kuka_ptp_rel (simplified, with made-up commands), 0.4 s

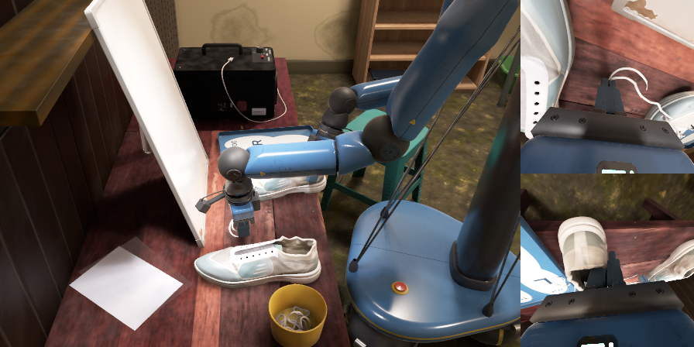R joints -39 -5 95 10 -64 3, 383 72 57, 24 38 -89, -58 79 18, 9. L joints 15 16 68 6 -88 -167, 505 306 30, -3 -12 -99, 48 -87 9, 1. Torso joints 497. Base. Camera 239 1090 825, 22 -77 -60, -96 -28 1

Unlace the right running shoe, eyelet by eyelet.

R: GRIP(0.0)
L: GRIP(10.0)
